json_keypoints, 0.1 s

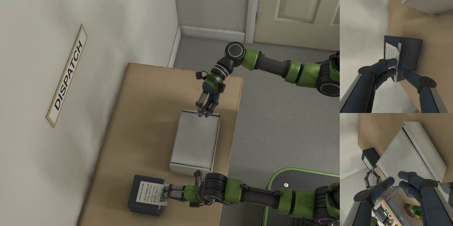R 544 -82 1013, 22 65 -73, -46 -59 -66, 8, tips 0 -12 146, 12 12 147, -12 12 147. L 615 224 949, 89 1 -45, -45 -1 -89, 0, tips 0 8 145, 12 -7 146, -12 -7 147. Base. Camera 371 653 2437, 18 -44 -88, -97 -21 -9
{"right": {"points": [517.5, -160.4, 1100.7, 550.2, -74.3, 1022.5, 537.5, -90.5, 1004.2], "thumb": [0.0, -12.4, 145.6], "index": [11.5, 12.1, 146.5], "middle": [-11.5, 12.4, 146.7]}, "left": {"points": [508.4, 222.3, 1002.7, 611.0, 223.7, 939.6, 620.0, 223.9, 957.5], "thumb": [0.0, 7.7, 144.8], "index": [11.5, -7.2, 146.4], "middle": [-11.5, -7.0, 146.7]}, "base": [0.0, 0.0, 0.000]}

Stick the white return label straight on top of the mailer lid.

{"right": {"points": [561.8, -160.8, 1107.7, 585.0, -82.8, 1018.9, 579.3, -97.6, 1006.7], "thumb": [0.0, -7.4, 145.6], "index": [11.5, 7.1, 146.5], "middle": [-11.5, 7.4, 146.7]}, "left": {"points": [502.8, 222.5, 1020.9, 605.2, 223.8, 957.6, 614.3, 224.0, 975.4], "thumb": [0.0, -1.3, 140.9], "index": [11.5, 0.3, 143.2], "middle": [-11.5, 1.4, 143.5]}, "base": [-0.2, -0.1, 0.000]}
